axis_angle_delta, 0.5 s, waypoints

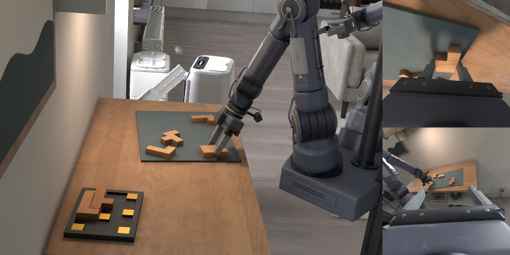R 366 -289 1132, 35 90 -27, 86 -42 -28, 110. L 336 311 845, 22 36 -91, -86 51 0, 53. Base. Camera -722 1600 1597, 62 -69 -38, -72 -69 7

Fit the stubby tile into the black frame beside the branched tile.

right position: 0.0 0.0 0.0; rotation: -0.43 -0.90 -0.05 0.1
left position: 0.0 0.3 3.0; rotation: 0.14 -0.97 -0.21 0.1; gripper: 4.1
base: 0.0 0.0 0.0
